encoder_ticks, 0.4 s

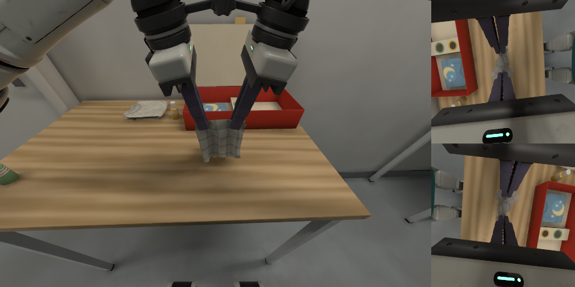R joints 125 29 -97 98 -60 82 -22, 436 -48 974, 13 21 -97, 99 0 13, 3. L joints 104 23 -69 97 101 -101 -9, 434 31 974, 14 -21 -97, -99 -6 -13, 3. Torso joints 194. Base. Head 0 43. Camera 153 0 1169, 73 0 -68, 0 -100 0
3475,2377,949,3160,1361,2986,1797,3,3229,2315,1267,3152,3203,898,1944,3,194,0,0,2048,2047,2536

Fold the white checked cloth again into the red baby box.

3475,2377,949,3161,1361,2985,1798,0,3229,2315,1267,3152,3202,898,1944,0,194,0,0,2048,2048,2536
